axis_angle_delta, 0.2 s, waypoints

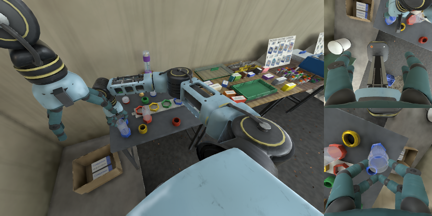R 529 -81 134, 0 0 -100, 0 100 0, 34, tips 19 -24 131, 19 26 131, -19 6 126, -19 -5 125. L 381 -1 384, 0 0 -100, 0 -100 0, 112, tips 19 66 131, 19 -66 131, -19 -66 131, -19 66 131. Base. Camera 115 -50 630, 51 -41 -76, -63 -78 0

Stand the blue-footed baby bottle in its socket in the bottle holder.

right position: -2.7 -1.7 4.0; rotation: 0.94 0.30 -0.13 0.8; gripper: 2.0; thumb: 0.0 1.9 -0.6; index: 0.0 -2.8 -1.1; middle: 0.0 -0.8 -0.4; ring: 0.0 0.8 -0.4
left position: 0.0 0.0 0.0; rotation: -0.30 -0.95 0.03 0.1
